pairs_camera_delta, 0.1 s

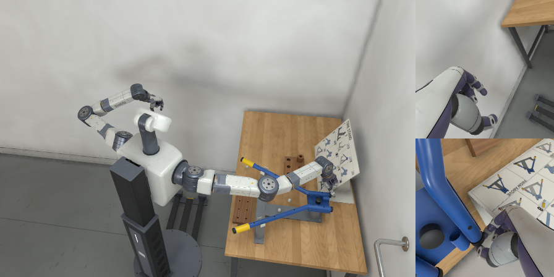R 652 290 1805, 45 89 9, 14 -17 97, 2, tips 15 34 124, 16 59 124, 6 43 74, -10 40 66, -21 39 59. L -306 -168 2114, 2 72 70, -68 52 -52, 24, tips 15 -19 124, 15 -74 125, 6 -43 74, -10 -40 66, -21 -39 60. Base. Camera 2425, -3 -72 -70

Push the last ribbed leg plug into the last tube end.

R: position x=+0 y=+0 z=+0 grip=-2 thumb thumb_x=+0 thumb_y=+2 thumb_z=+1 index index_x=+0 index_y=-1 index_z=+1 middle middle_x=+0 middle_y=+1 middle_z=+0 ring ring_x=+0 ring_y=-1 ring_z=+0 little little_x=+0 little_y=+1 little_z=+0 | L: position x=+0 y=+0 z=+0 grip=+1 thumb thumb_x=+0 thumb_y=+0 thumb_z=+0 index index_x=-1 index_y=+0 index_z=+1 middle middle_x=+0 middle_y=+0 middle_z=-1 ring ring_x=+0 ring_y=+0 ring_z=+0 little little_x=+0 little_y=+0 little_z=+0 | base forward=+0 left=+0 turn_left=+0.0
